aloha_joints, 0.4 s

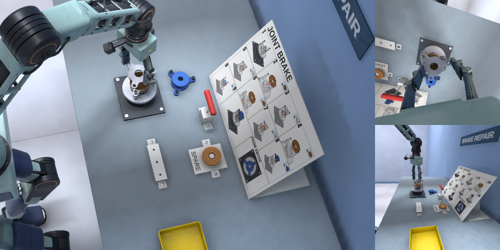R joints -4 28 24 102 -14 51 4, 479 190 960, 1 1 -100, -51 86 0, 79. Torso joints 352. Base. Camera 278 -641 2384, 19 39 -90, 96 -25 9
[-0.074, 0.495, 0.415, 1.788, -0.243, 0.899, 0.064, 0.57, 0.352, 0.000, 0.000, 0.000]

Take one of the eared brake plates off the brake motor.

[-0.208, 0.534, 0.459, 1.715, -0.282, 0.948, 0.243, 0.49, 0.353, 0.000, 0.000, 0.000]
